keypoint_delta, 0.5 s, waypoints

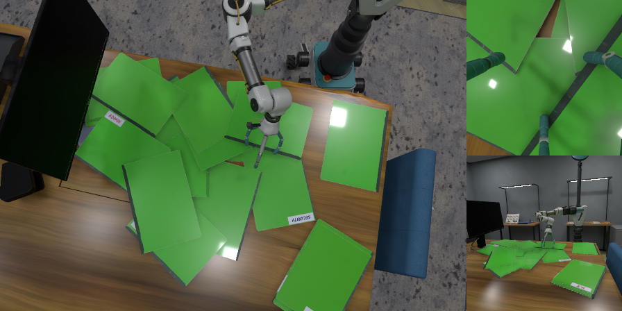R 117 1379 359, -17 88 -45, 25 48 84, 125, tips 0 -69 200, 60 34 200, -60 34 200. Base. Camera 1418, 1 97 25, 100 -1 0

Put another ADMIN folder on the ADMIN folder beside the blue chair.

R511505588502499496508502503t500500500i500501500m500501500 B500500500
